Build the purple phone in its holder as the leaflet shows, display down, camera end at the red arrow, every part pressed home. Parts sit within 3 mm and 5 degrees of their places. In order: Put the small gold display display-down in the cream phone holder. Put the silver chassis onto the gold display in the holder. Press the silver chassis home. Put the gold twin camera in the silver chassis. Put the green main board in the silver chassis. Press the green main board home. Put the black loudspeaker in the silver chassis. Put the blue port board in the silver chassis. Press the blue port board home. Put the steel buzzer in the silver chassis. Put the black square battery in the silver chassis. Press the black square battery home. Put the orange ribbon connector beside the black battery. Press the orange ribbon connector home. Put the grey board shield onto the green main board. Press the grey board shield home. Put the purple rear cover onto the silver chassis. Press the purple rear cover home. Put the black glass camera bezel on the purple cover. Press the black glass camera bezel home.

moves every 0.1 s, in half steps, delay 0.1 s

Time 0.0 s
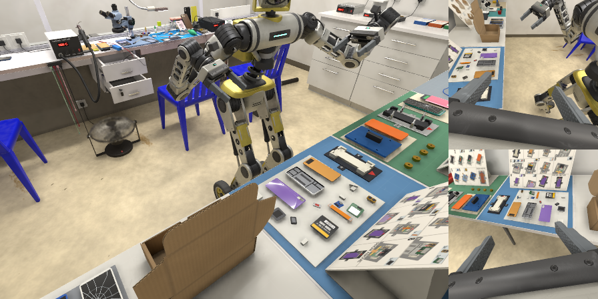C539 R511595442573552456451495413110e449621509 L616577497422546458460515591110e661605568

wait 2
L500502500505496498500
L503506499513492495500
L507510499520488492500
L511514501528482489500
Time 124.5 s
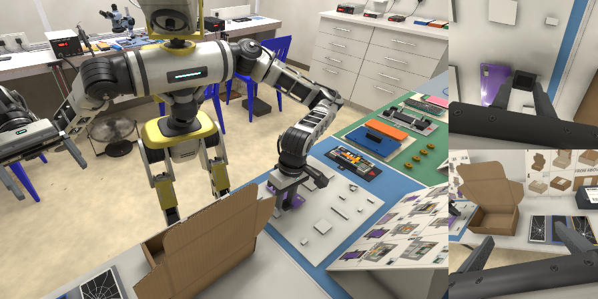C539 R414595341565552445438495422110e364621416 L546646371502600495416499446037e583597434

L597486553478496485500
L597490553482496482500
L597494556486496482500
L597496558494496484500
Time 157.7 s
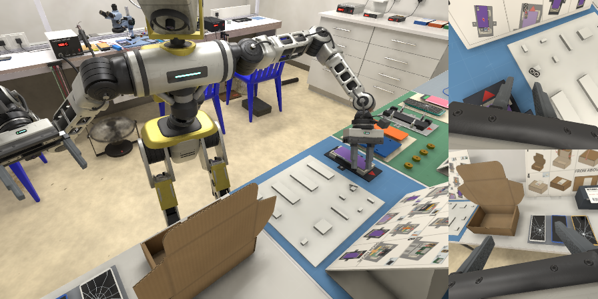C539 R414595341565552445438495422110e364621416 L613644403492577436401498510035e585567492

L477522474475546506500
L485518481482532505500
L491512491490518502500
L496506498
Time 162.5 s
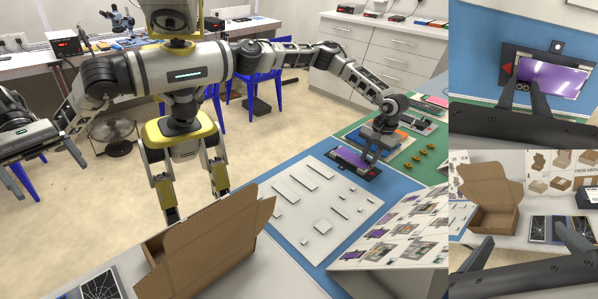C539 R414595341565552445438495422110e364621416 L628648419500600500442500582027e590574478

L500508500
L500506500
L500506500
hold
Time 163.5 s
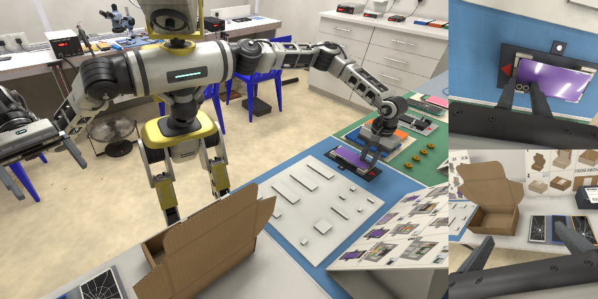C539 R414595341565552445438495422110e364621416 L628650419500600500442500582027e590575477

L499502502500500500500
hold
L499498502
L499492502
L500490500
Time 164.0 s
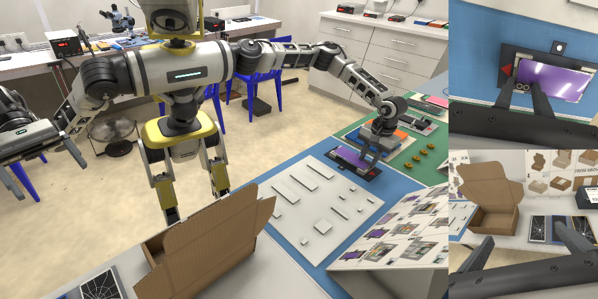C539 R414595341565552445438495422110e364621416 L628650420500600500442500582032e590575478

hold
hold
hold
L503500499500500500468
hold
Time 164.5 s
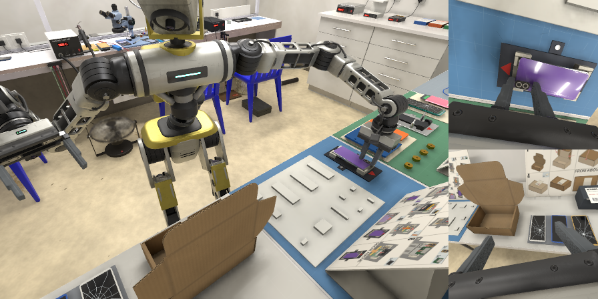C539 R414595341565552445438495422110e364621416 L628648420500600500442500582032e590574478

hold
L498498499
L500498500
L505500503
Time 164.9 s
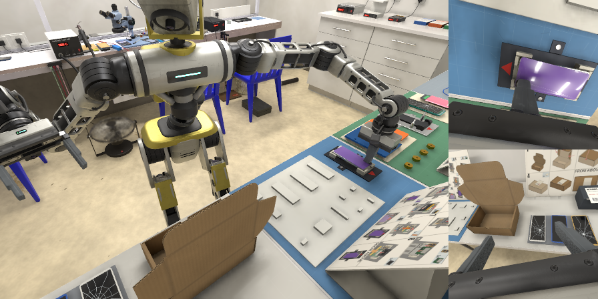C539 R414595341565552445438495422110e364621416 L628648419500600500442500582000e590574478

L507502503
L504506502
L502510501
L499516502
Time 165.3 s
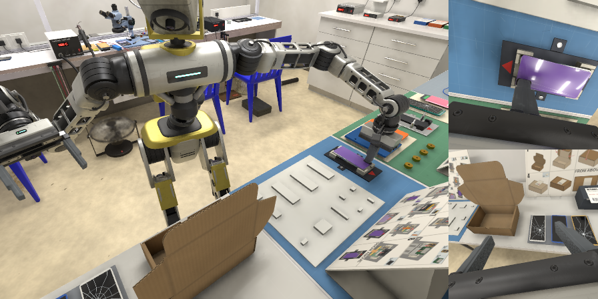C539 R414595341565552445438495422110e364621416 L629649420500600500442500582000e590575478

L499520502
L499526502
L499530502
hold
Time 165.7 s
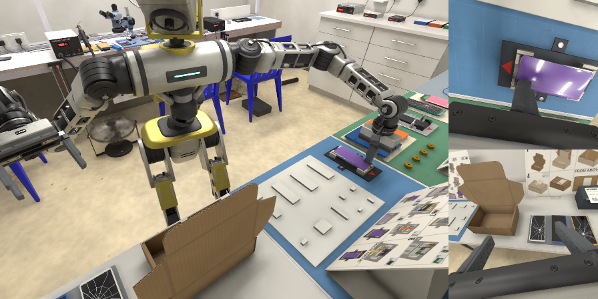C539 R414595341566552445438495422110e364621416 L629649420501600499442501582000e590575478

L499526502
L499518502
L499512502
L499506502
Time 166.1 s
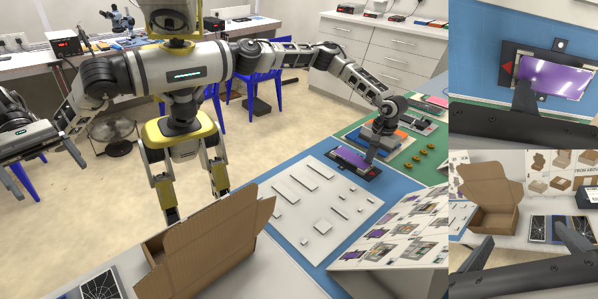C539 R414595341566552445438495422110e364621417 L629649420501600500442501582000e590575478

L500504500
L500502500
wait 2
L500494500
L500486500
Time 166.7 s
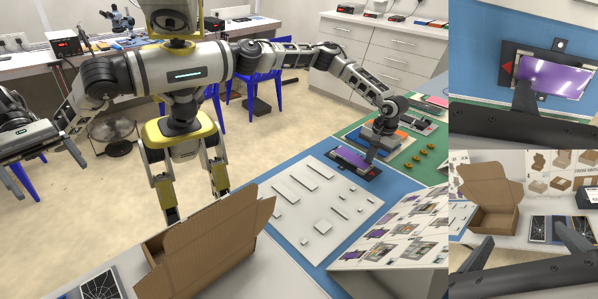C539 R414595341565552445438495422110e364621416 L629649420500600500442500582000e590575478

L500480500
L500482500
L500490500
L500496500
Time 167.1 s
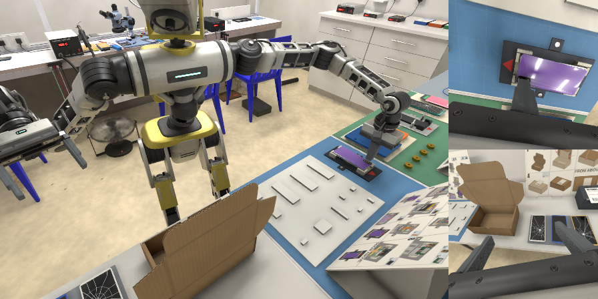C539 R414595341565552445438495422110e364621416 L629646420500600500442500582000e590574478

hold
hold
L500496500500500500540
L500488500500500500540
L497470501500494500540
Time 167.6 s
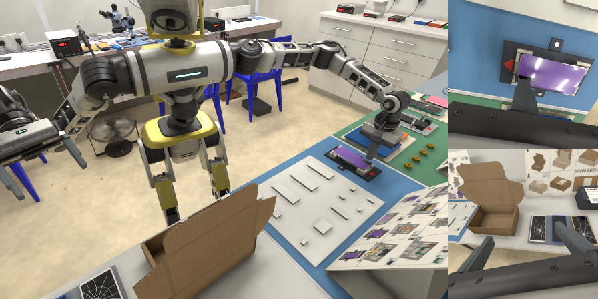C539 R414595341565552445438495422110e364621416 L629645420500600500442500582006e590574478

L495452502500484500540
L487440505500466500540
L479434507499450502534
L473436509499442502500
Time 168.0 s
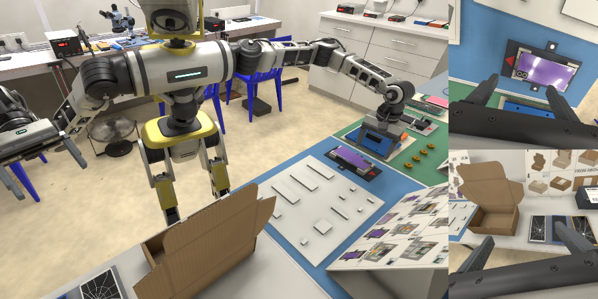C539 R414595341565552445438495422110e364621416 L627636420501600500432500574086e589572481

L471440510500442500500
L468448511500448500500
L468454511500456500500
L473466509501470503500
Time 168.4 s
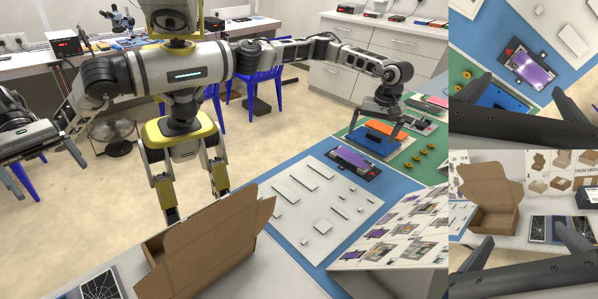C539 R414595341565552445438495422110e364621416 L621623423501600500409501541109e587569487

L481480507501482503500
L492492503500492500500
L497498501
hold
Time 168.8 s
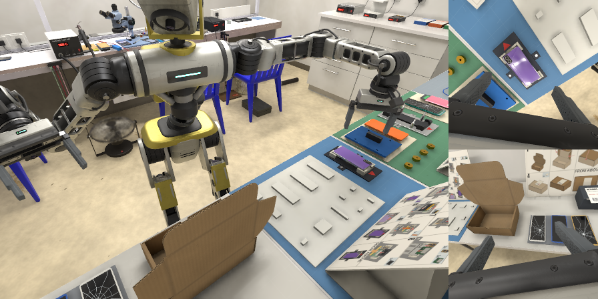C539 R414595341565552445438495422110e364621416 L617618424500600500403500526109e586568489

hold
hold
hold
hold
